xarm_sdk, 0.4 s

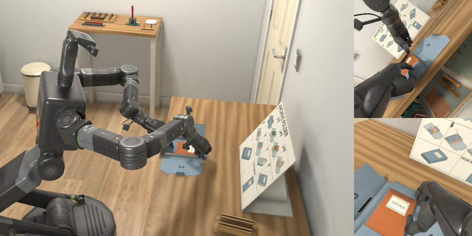R 591 -268 29, -8 40 -91, 91 -35 -23, 37, tips 15 13 109, 14 85 112, 6 44 75, -10 40 66, -22 39 60. L 467 -151 11, 29 -1 -96, -76 60 -24, 0, tips 33 -78 95, 29 -109 121, 5 -40 64, -10 -38 59, -22 -38 55. Base. Camera 10 -1590 1098, 29 80 -53, 95 -32 5
right.set_servo_cartesian([590.7, -268.1, 29.0, -165.8, -19.4, 64.1])
right.set_gripper_position(324)
right.move_thumb(15.0, 13.0, 109.5)
right.move_index(14.4, 85.5, 111.7)
right.move_middle(6.1, 43.8, 74.7)
right.move_ring(-9.8, 40.2, 65.9)
right.move_little(-21.6, 39.3, 59.6)
left.set_servo_cartesian([466.7, -150.6, 11.3, -166.1, 9.5, -126.1])
left.set_gripper_position(0)
left.move_thumb(32.7, -78.2, 94.7)
left.move_index(28.7, -109.4, 121.2)
left.move_middle(5.2, -40.1, 63.9)
left.move_ring(-9.7, -38.0, 59.0)
left.move_little(-21.9, -37.8, 54.7)
base.move(0.0, 0.0, 0.0)

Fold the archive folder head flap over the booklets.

right.set_servo_cartesian([583.5, -265.3, 27.1, -165.3, -19.2, 64.0])
right.set_gripper_position(294)
right.move_index(15.5, 77.0, 110.0)
right.move_middle(6.3, 43.4, 73.9)
right.move_little(-21.4, 39.3, 59.7)
left.set_servo_cartesian([467.2, -149.7, 4.4, -167.9, 10.0, -126.2])
left.move_thumb(32.9, -77.7, 95.1)
left.move_index(29.5, -103.9, 123.0)
left.move_middle(5.2, -39.8, 63.9)
left.move_ring(-9.7, -37.5, 59.7)
left.move_little(-21.8, -37.3, 55.3)
base.move(-0.1, -0.2, 0.0)
